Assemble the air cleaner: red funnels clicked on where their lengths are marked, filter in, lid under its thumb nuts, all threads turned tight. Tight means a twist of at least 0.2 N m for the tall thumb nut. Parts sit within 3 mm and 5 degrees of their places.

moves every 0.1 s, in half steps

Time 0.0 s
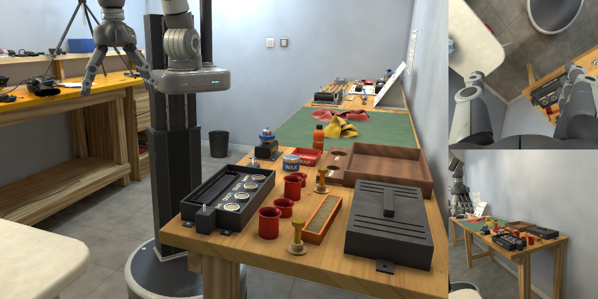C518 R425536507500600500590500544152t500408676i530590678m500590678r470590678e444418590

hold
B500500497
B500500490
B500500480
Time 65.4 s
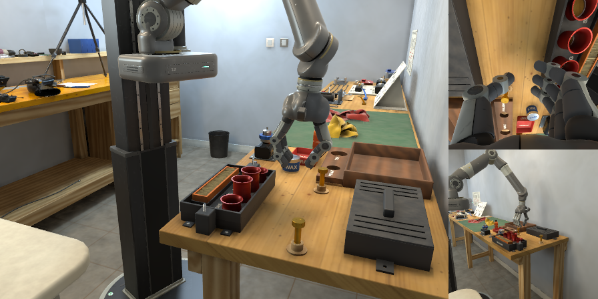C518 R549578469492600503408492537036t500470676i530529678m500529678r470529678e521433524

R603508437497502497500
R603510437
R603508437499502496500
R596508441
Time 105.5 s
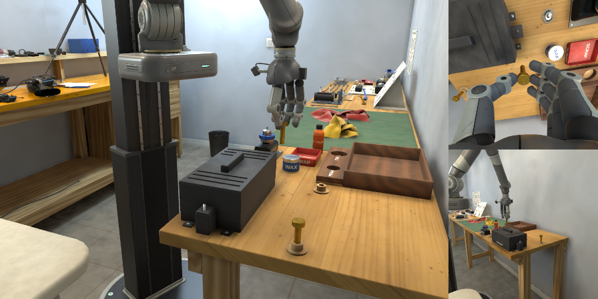C518 R540561508502600502552497585022t500477676i530520677m500522678r470520678e481412506

R454500522500418503500
R454502522500420503500
R454506522500420500500
R454512522500420500500
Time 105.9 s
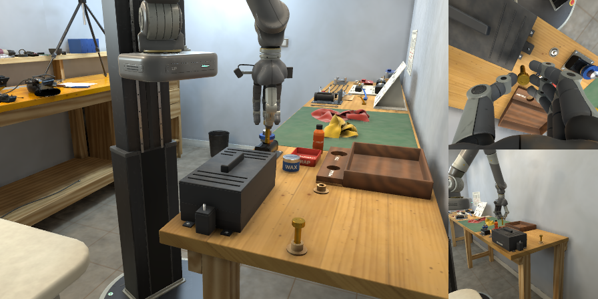C518 R530562512500600503492498600022t500477676i530520677m500522678r470520678e475410505

R456520521501424501500
R464532518501438501500e500516477
R473538512500456500500e516520479
R484538507500476500500e524520485
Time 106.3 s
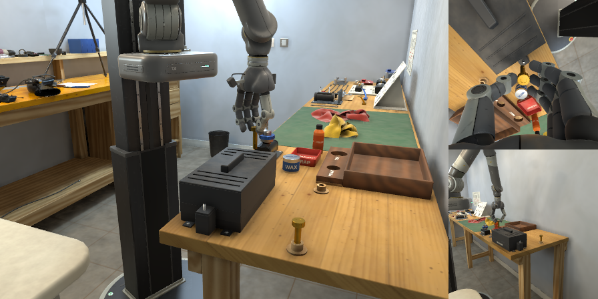C518 R522568516499600503446497584022t500477676i530520677m500522678r470520678e475413501

R494532503500492500500
R499522501
R503510500500500500500
hold
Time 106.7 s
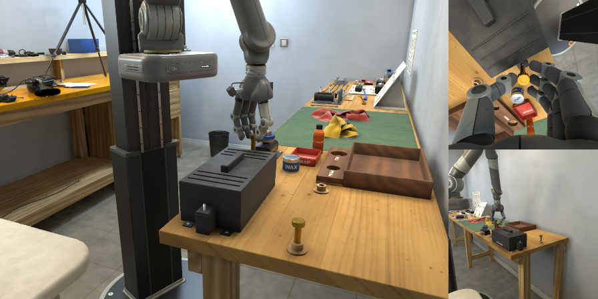C518 R521573517498600503443497582022t500477676i530520677m500522678r470520678e479417499

R500500500
hold
hold
R500504500
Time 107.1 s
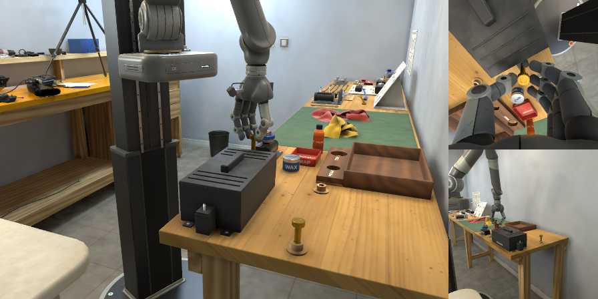C518 R521574517498600503443497582022t500477676i530520677m500522678r470520678e479417499

R500508500
R500514500
R500514500
R500508500
